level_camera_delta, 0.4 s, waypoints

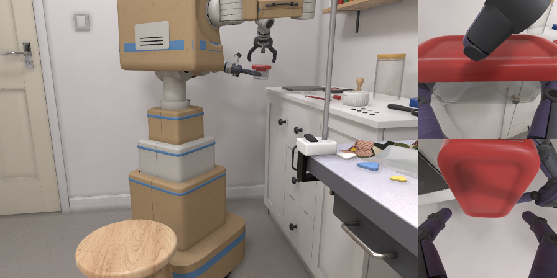R 271 18 1720, 6 74 67, -99 -5 15, 105, tips 0 -61 146, 0 60 147. L 260 90 1724, 97 21 -15, -15 0 -99, 126, tips 0 79 143, 0 -82 141. Camera 979, 0 24 97, 100 2 0

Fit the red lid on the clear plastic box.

R500504500500501499468t500514500i500482500 L500500500t500476507i500539510
